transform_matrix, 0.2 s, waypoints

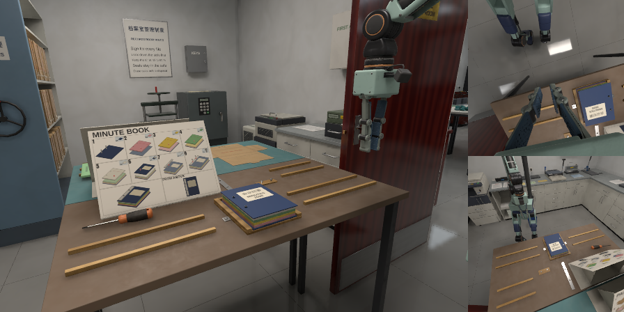R 391 140 247, 0 0 -100, -25 97 0, 22. Base. Camera -211 615 411, 95 -17 -27, -19 -98 -3
matrix: -0.968 -0.251 -0.003 0.391 -0.251 0.968 0.002 0.140 0.002 0.003 -1.000 0.247; gripper: 0.022
base: 0.000 0.000 0.000

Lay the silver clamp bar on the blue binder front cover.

matrix: -0.968 -0.251 -0.004 0.391 -0.251 0.968 0.001 0.141 0.003 0.001 -1.000 0.247
base: 0.016 0.023 0.001
